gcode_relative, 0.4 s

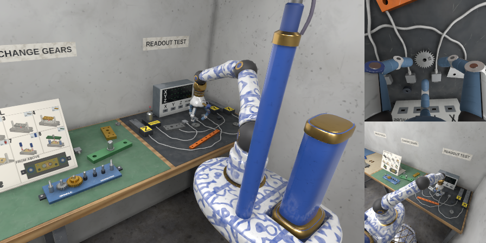R 590 -224 48, 0 0 -100, 56 83 0, 57, tips 0 -36 138, 32 18 138, -32 18 138. Base. Camera -373 702 704, 68 -58 -45, -62 -78 7

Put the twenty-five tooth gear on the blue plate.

G91 G1 X-0.4 Y-2.2 Z-31.5 A0.1 B0.1 C11.0 S58.1
